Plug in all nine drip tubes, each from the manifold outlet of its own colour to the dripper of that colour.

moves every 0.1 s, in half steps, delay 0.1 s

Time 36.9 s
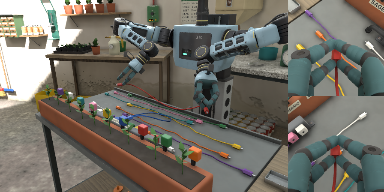C520 R475583532431568475484519597000t519498630i519507632m481507631r481490631e469519603 L558582445485569429401491513000t519503630i519494632m481492631r481509631e631519453

R598500419490468498500 L471488485500536507500e551540507
R596506411492472497500e522488391 L472494488499532504500e540532501
R589506401492472497500e527492392 L468496487499532504500
R580508392492472497500e533496396 L461498483499530504500
R577508390491472499500 L454496478501530506500e516522501
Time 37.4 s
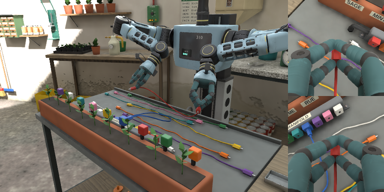C520 R493583512439567458464524590000t519498630i519507632m481507631r481490631e473517582 L550581442466568435407488535000t519503630i519494632m481492631r481509631e639525454

R574508391491474499500 L451496473501530506500
R575506389491474499500 L450496470501530506500
R573506388492474497500 L448496469499530504500
R573506388492472497500 L449498472499530504500
R572508389492472497500 L448498473501528506500
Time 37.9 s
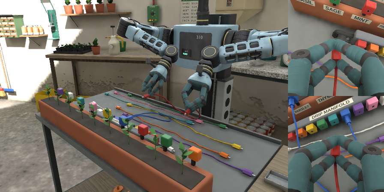C520 R508585488448565444449529581000t519498630i519507632m481507631r481490631e481520564 L539581436451567444417485554000t519503630i519494632m481492631r481509631e639528453

R572510389490472498500e549522437 L449498475502526504500
R567516390491474499500 L450500477502524504500
R560528393491478499500 L449504479500522503500
R544544402494482498500 L440510480500520503500e454488490
R528560415494488498500 L430516481500516503500
